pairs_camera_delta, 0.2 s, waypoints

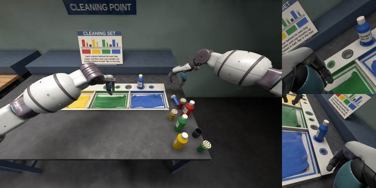R 259 -80 762, -3 77 63, -76 -42 49, 60, tips 21 18 153, 30 98 155, 5 99 154. L -211 -22 719, 0 70 72, 1 72 -70, 19, tips 21 -38 154, 30 -78 155, 6 -78 155. Base. Head 0 46. Camera 635, 0 -70 -72

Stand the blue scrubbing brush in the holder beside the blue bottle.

R: position x=+3 y=+7 z=+0 rotation rx=-3.5 ry=-6.3 rz=-5.1 grip=-1 thumb thumb_x=+0 thumb_y=+0 thumb_z=+1 index index_x=+0 index_y=+0 index_z=+0 middle middle_x=+0 middle_y=+0 middle_z=+0 | L: position x=+0 y=+0 z=+0 thumb thumb_x=+0 thumb_y=+0 thumb_z=+0 index index_x=+0 index_y=+0 index_z=+0 middle middle_x=+0 middle_y=+0 middle_z=+0 | base forward=+0 left=+0 turn_left=+0.0 | head pan=+0.1 tilt=+0.0
